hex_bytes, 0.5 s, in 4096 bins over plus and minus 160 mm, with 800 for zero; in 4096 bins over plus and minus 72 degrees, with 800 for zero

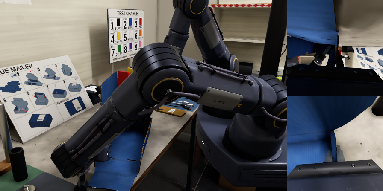R -60 440 890, -56 82 11, 19 -1 98, 9. L -136 419 690, 17 39 91, -98 -2 20, 3. Base. Camera 469, 0 33 95, 100 -1 0

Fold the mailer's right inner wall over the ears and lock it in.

7747FF8C6800800800EC47FC7FC800800800800FD6800800800
